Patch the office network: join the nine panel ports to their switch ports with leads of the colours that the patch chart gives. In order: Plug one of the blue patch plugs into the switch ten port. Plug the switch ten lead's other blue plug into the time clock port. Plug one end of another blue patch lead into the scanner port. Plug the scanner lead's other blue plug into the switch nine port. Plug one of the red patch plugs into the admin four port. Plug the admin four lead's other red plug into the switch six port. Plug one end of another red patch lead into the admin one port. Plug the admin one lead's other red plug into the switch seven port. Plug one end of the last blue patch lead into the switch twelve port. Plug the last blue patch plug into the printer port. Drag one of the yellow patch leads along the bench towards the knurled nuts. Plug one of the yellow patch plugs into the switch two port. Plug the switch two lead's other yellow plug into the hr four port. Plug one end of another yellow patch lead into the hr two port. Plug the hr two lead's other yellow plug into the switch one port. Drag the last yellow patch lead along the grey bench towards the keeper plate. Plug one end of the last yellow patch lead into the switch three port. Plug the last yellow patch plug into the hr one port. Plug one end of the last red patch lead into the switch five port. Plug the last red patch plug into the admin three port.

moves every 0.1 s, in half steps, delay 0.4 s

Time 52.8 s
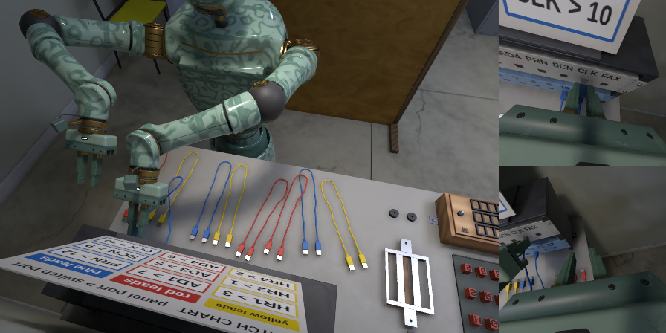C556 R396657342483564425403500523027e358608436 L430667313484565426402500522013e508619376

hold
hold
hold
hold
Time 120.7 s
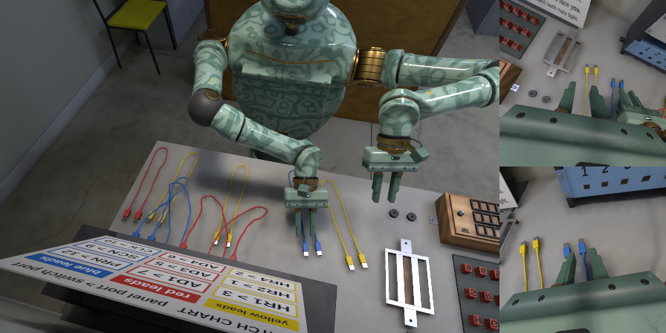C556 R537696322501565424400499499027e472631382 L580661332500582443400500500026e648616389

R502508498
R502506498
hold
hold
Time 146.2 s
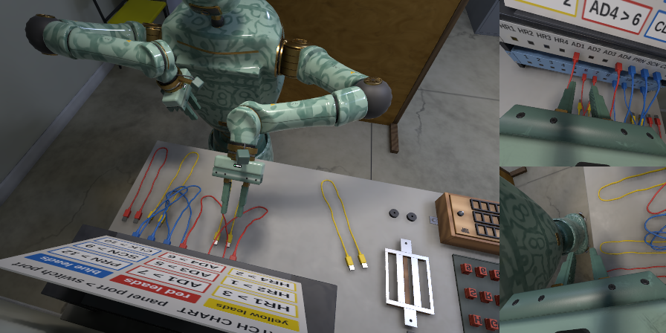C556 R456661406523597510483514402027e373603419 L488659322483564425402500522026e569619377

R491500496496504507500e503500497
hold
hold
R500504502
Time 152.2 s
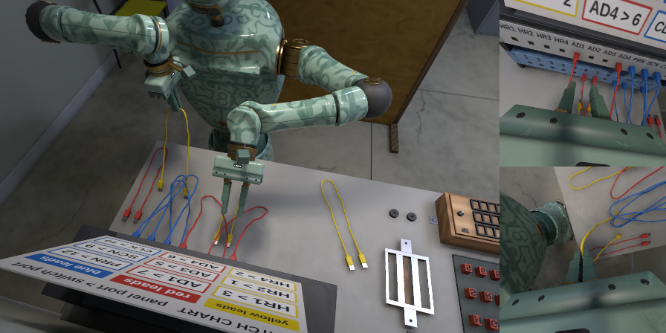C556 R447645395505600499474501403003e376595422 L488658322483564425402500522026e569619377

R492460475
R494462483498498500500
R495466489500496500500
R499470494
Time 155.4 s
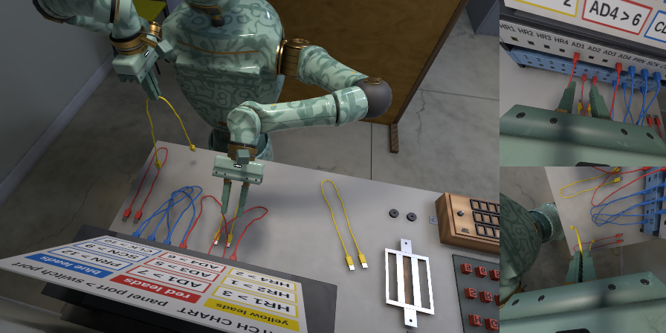C556 R443621381505600498478499403003e385585426 L488658322483564425402500522026e569619377

hold
hold
hold
hold
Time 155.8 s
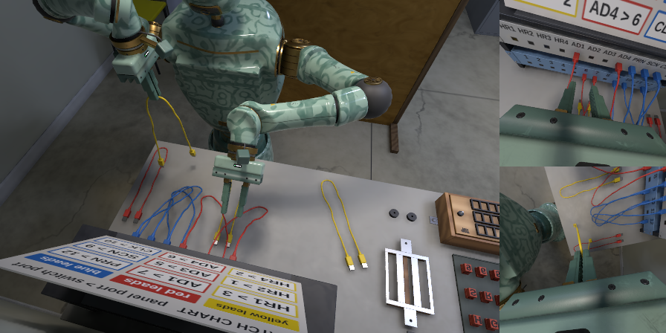C556 R443621381505600498478499403003e385585426 L488658322483564425402500522026e569619377

hold
hold
hold
hold
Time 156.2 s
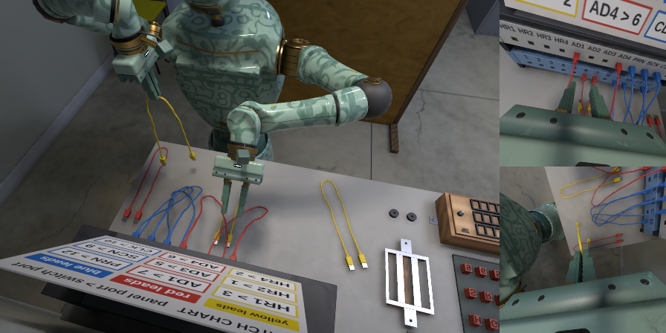C556 R443621381505600498478499403003e385585426 L488658322483564425402500522026e569619377

hold
hold
hold
hold
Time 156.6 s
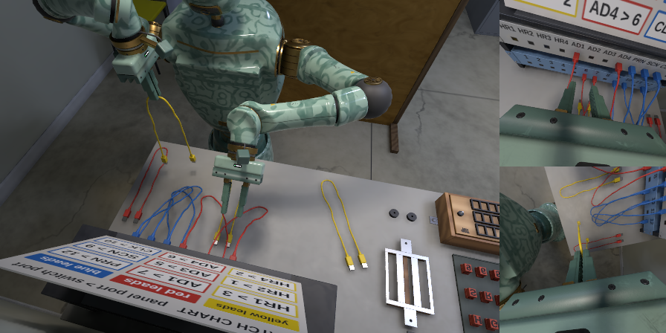C556 R443621381505600498478499403003e385585426 L488658322483564425402500522026e569619377

hold
hold
hold
hold
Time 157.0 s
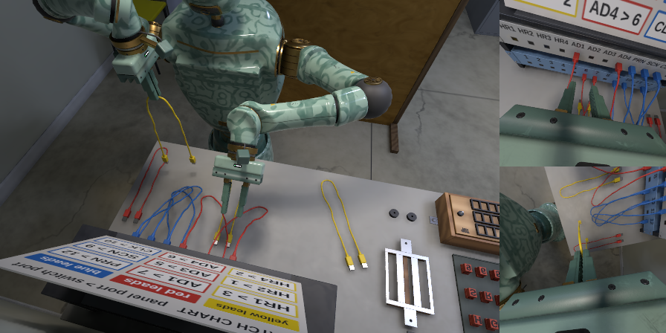C556 R443621381505600498478499403003e385585426 L488658322483564425402500522026e569619377

hold
hold
hold
hold
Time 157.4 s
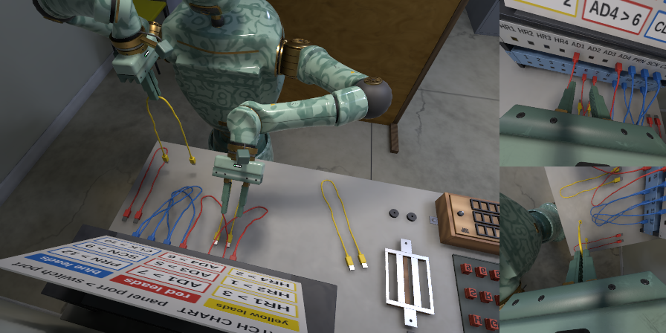C556 R443621381505600498478499403003e385585426 L488658322483564425402500522026e569619377

B500502500
B500507500
B500515500
B500523500
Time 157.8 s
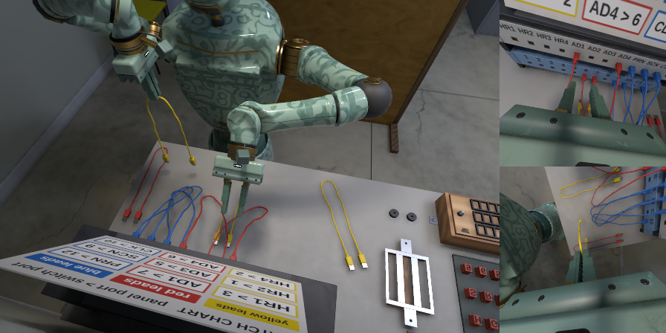C556 R443621381505600498478499403003e385585426 L488658322483564425402500522026e569619377

B500531500
B500538500
B500543500
B500548500
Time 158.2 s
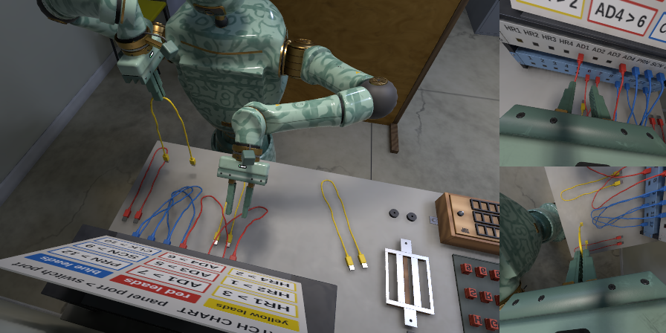C556 R447621380505600498478499403003e388585425 L492658321483564425402500522026e572619376

B500553500
B500557501
B500560501
B500560500
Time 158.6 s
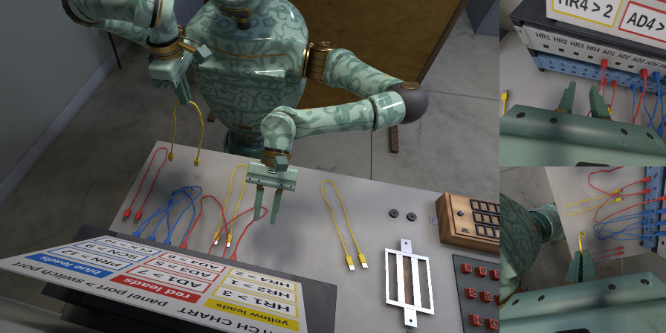C556 R464621376505600498478499403003e404585422 L509658317483564425402500522026e588619373

B500560500
B500559500
B500556500
B500553501
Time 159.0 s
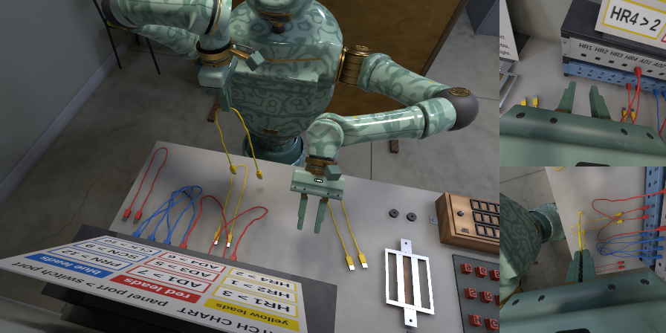C556 R489621370505600498478499403003e428585416 L535658312483564425402500522026e612619367

B500549500
B500543500
B500537500
B501530500
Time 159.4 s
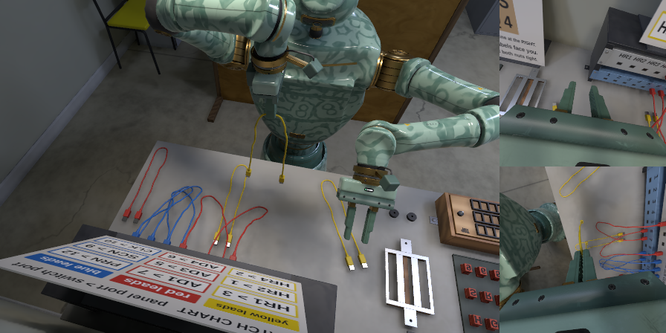C556 R514621364505600498478499402003e453585410 L559658306483564425402500522026e637619362

B501523501
B500515500
B500507500
hold
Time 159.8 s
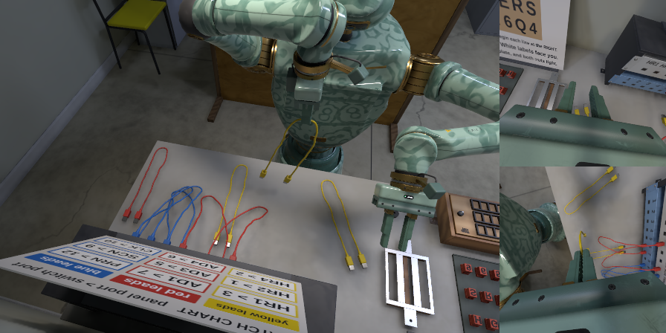C556 R532621360505600498478499402003e472585406 L577658302483564425402500522026e656619357

hold
hold
hold
hold
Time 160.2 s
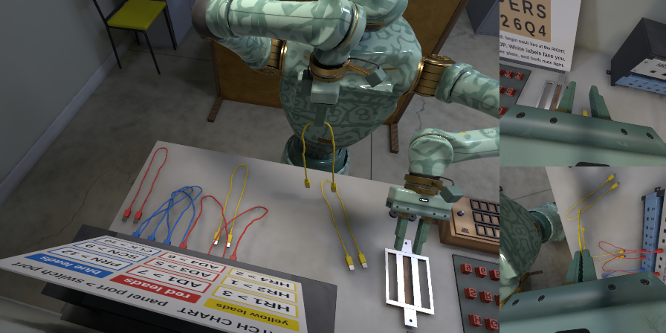C556 R537621359505600498478499402003e479585404 L583658300483564425402500522026e664619356

hold
hold
hold
hold
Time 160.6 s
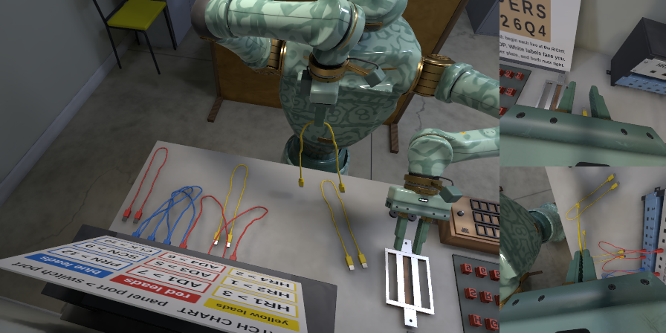C556 R537621359505600498478499402003e479585404 L583658300483564425402500522026e663619355

hold
hold
hold
hold
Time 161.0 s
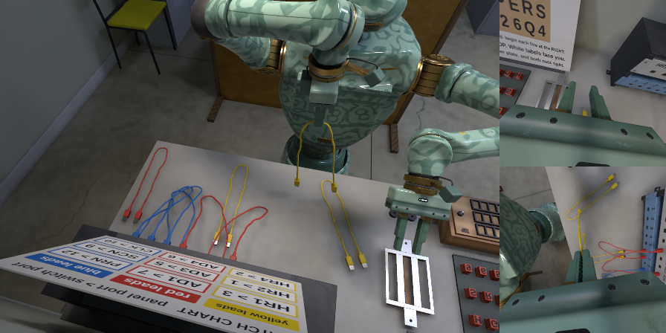C556 R537621359505600498478499402003e479585404 L582658300483564425402500522026e663619356

hold
hold
hold
hold
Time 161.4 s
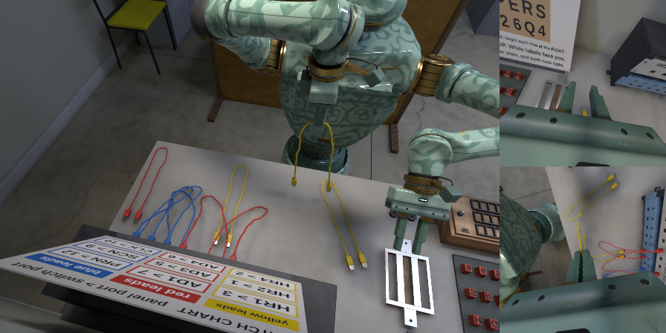C556 R537621359505600498478499402003e479585404 L582658300483564425402500522026e663619356

hold
hold
hold
hold
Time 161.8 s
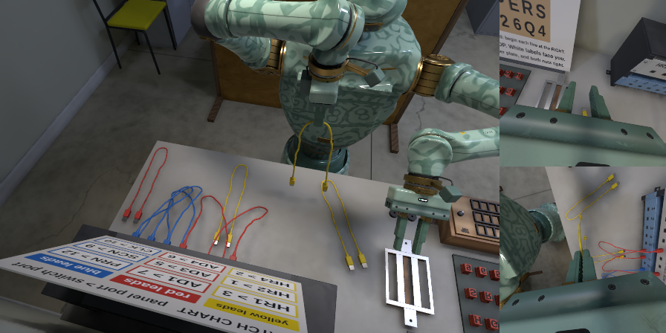C556 R537621359505600498478499402003e479585404 L582658300483564425402500522026e663619356

hold
hold
hold
hold
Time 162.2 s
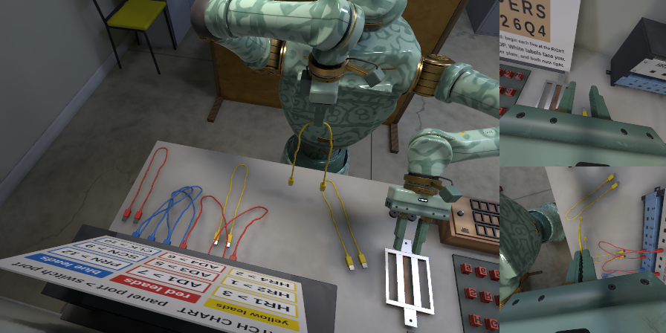C556 R537621359505600498478499402003e479585404 L582658300483564425402500522026e663619356

hold
hold
hold
hold
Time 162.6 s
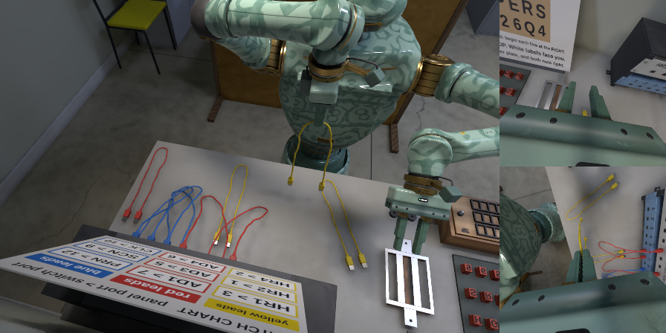C556 R537621359505600498478499402003e479585404 L582658300483564425402500522026e663619356

hold
hold
R502500498
R505500493
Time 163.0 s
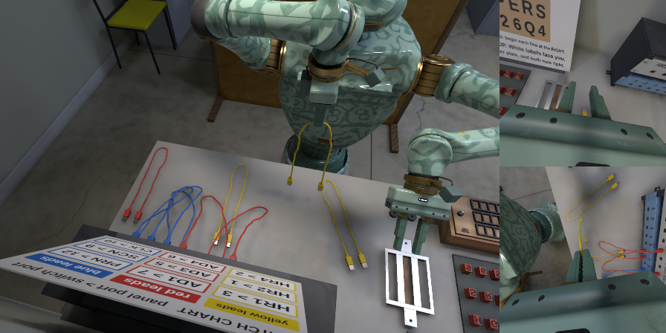C556 R537621359505600498478499402003e479585404 L582658300483564425402500522026e663619356

R507502486
R507502478
R505502466
R502504456
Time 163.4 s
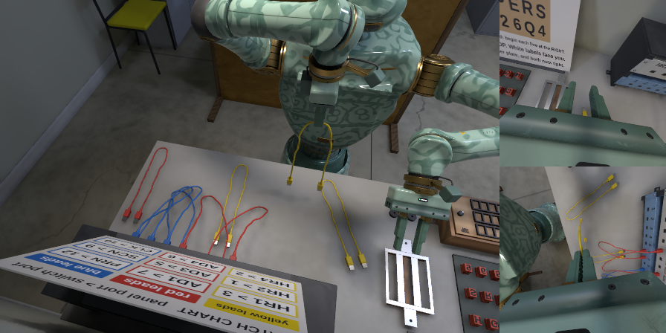C556 R537621358505600498478499402003e479585404 L582658300483564425402500522026e663619356

R500506445
R496506439
R496506435
R495506433
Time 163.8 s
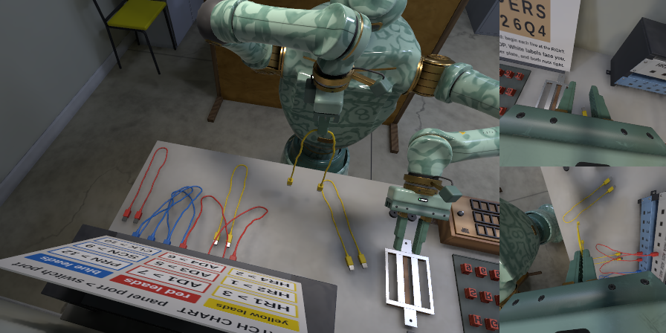C556 R539622352505600498478500402003e483586401 L582658300483564425402500522026e663619356

R492504436
R489504441
R488504449
R489504459
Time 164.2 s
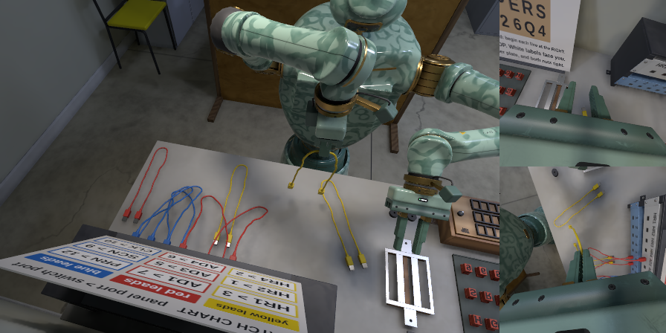C556 R538624338505600499478500402003e490588395 L582658300484564425402500522026e663619355

R491502471
R494500481
R496500491
R499504496
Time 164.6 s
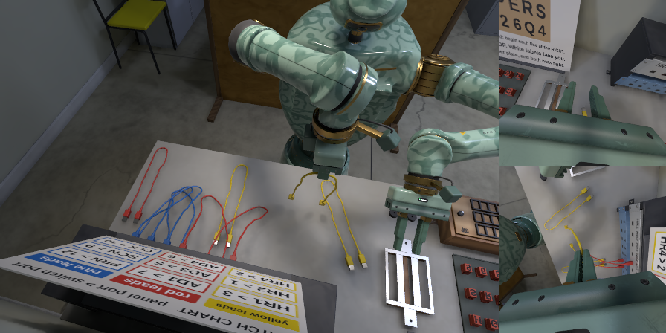C556 R535625326505600499478500402003e500591389 L582658300484564425402500522026e663619355

R500530500
R501558504
R501576512
R506584525500502498500
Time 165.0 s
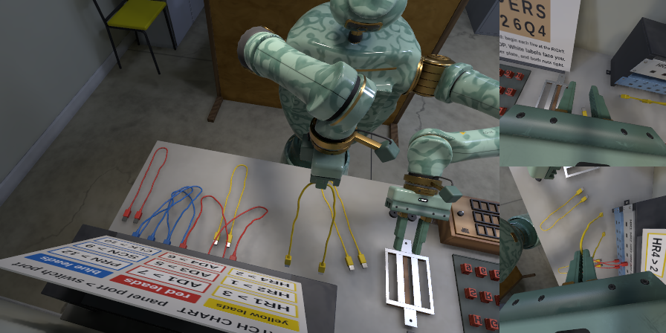C556 R534625322505600498478499402003e504594387 L582658300483564425402500522026e663619356

R511576547
R515562564
R514556573
R515558575
